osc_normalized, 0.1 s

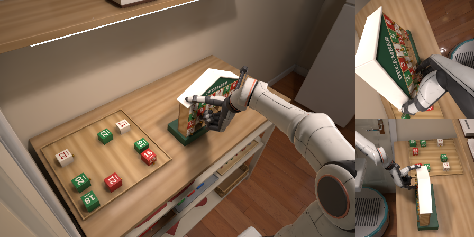R 604 -165 195, 82 42 -40, -17 -49 -85, 81, tips 21 -5 176, 23 132 178, 9 62 105, -14 57 94, -30 55 84. Base. Camera 89 345 852, 55 -44 -71, -58 -81 6

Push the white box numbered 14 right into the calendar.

[-0.037, 0.028, 0.067, 0.009, 0.027, -0.018, 0.26, 0.000, 0.000, 0.000, 0.002, -0.006, 0.000, 0.000, 0.000, 0.000, 0.000, 0.000, 0.000, 0.000, 0.000, 0.000, 0.002, 0.001, 0.000]
